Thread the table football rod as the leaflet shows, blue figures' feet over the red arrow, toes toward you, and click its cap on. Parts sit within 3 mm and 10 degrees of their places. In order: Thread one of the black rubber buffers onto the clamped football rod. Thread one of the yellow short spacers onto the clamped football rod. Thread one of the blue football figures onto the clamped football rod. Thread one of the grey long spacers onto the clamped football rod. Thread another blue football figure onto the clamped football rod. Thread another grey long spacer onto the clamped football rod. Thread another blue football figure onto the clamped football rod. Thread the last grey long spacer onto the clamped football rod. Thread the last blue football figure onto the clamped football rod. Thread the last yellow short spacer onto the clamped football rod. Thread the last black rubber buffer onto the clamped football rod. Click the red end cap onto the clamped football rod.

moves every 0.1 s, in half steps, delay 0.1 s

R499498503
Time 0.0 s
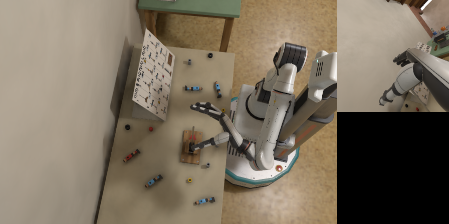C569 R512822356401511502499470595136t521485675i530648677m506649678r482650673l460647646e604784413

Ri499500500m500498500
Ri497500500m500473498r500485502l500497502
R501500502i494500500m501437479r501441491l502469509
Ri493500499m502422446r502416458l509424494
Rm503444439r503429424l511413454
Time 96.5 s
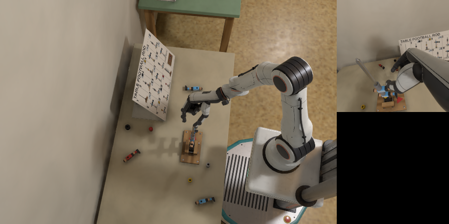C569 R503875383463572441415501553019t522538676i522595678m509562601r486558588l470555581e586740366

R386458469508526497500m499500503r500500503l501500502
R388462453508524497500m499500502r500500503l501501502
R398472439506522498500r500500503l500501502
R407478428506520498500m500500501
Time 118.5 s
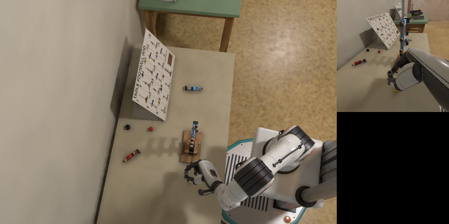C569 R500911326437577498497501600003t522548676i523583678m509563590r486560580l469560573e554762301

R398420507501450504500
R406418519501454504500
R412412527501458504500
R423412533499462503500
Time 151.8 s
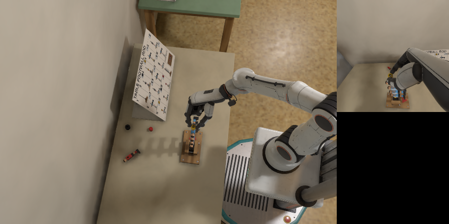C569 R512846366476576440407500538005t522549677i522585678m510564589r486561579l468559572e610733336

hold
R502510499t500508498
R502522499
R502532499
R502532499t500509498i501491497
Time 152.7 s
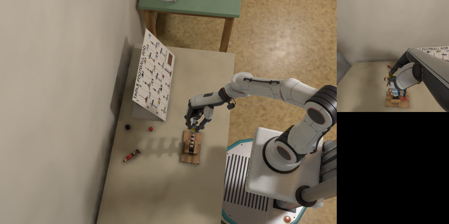C569 R512854366476576440407500537004t521549677i522585678m510564589r486561579l468559572e605733342

hold
hold
R501500502t501504499i501496499
Rt500501500i501500500
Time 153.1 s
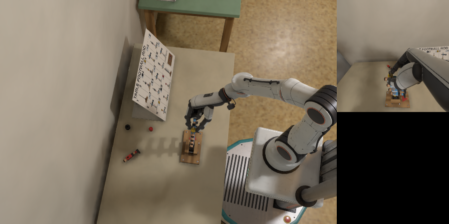C569 R512854366476576440407500538005t521549677i522585678m510564589r486561579l468559572e605733342

R501500502t500499500i500501500
Rt500498500i500501500
R502500503t500498500i499502500
R503498505t500497500i499503500
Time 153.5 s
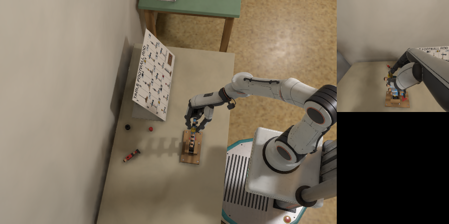C569 R513854366476576440407500538007t521547677i522587678m510564589r486561579l468559572e605733342

R506494513t500492500i499508500m500498506r500498505l501498505
R507488524t500488500i499511500m500499505l501498504
R509482545498508501500m499498510r500497510l501497508
R502476559497518502500i500504500m499500507r500499506l501499505
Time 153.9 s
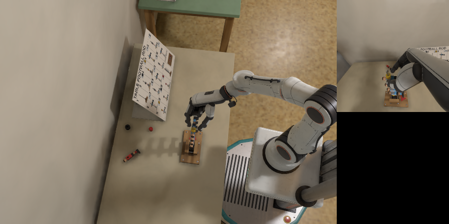C569 R514852370475576440408499538021t521537677i521596678m510563594r486559584l469557576e605733343

R468468559495534503500m499501506r500500505
R428464547494544502500m500501505r500500503l501500502
R401474529495548503500m500500503r500500503l500500502
R388484517496548505500m500500503r500500503l500500502
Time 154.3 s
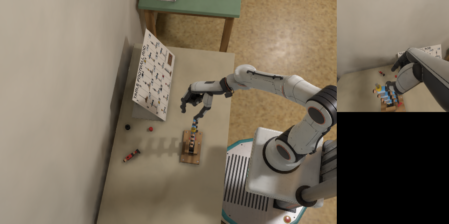C569 R503846383458573446421500561026t521534677i522599678m509563602r486558590l470556581e606733341

R400498503498540504500m500500502r500499502l500500503
R417508496499534506500m500500502r500499502
R433512495501528504500m500499502
R448514495499524503500
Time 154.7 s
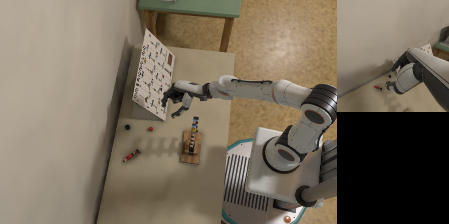C569 R482846385443571458440500580025t521534677i522599678m509562604r486557593l469556584e600733344

R455514495499520503500
R459516494501518502500
R464516493501516502500
R465520492499516503500
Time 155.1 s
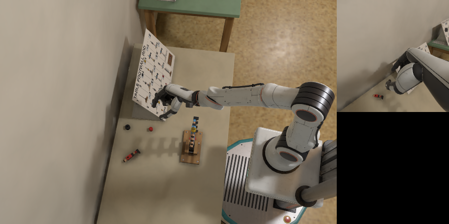C569 R471850385437570466452500588025t521534677i522599678m509561605r486557594l469556584e593734346

R464522493498516501500
R462522494500516500500
R461528493501516502500
R460532491501518502500
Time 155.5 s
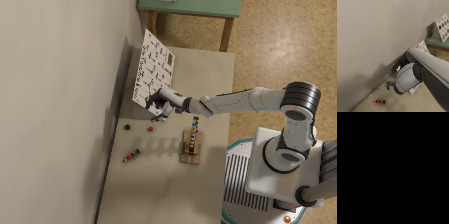C569 R463855384433570473462500593025t521534677i522599678m509561605r486557594l469556584e583737348

R456542489500520500500
R450548488500524500500
R446562489499528503500
R445574487499532503500
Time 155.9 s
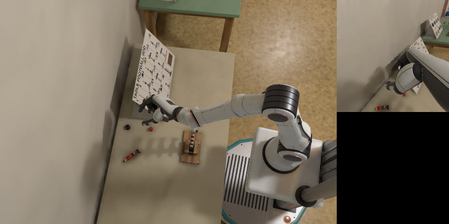C569 R452865383430569484478500598025t521534677i522599678m509561605r486557594l469556584e567744347

R445590484500536500500
R448598485500538500500
R455608487500542500500
R463608492500544500500
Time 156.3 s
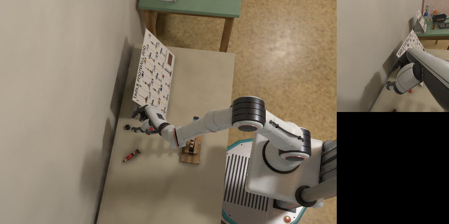C569 R440885381428569503505501600025t521534677i522599678m509561605r486557594l469556584e543761342

R474608494500544500500
R482608498500546500500
R488604501500548500500
R493592505500548500500
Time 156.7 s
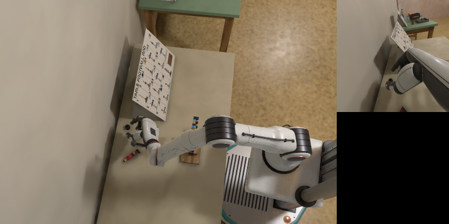C569 R434909382433570527538501592025t521534677i522599678m509561605r486557594l469556584e526787335

R498578508500544500500
R501560512500538500500
R501542509500530500500
R500524507498522501500
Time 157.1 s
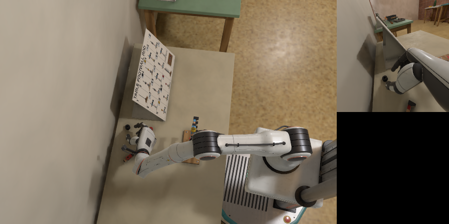C569 R434925385446569547565500576025t521534677i522599678m509561605r486557594l469556584e520810332

R499512506498514501500
hold
R501500502
hold
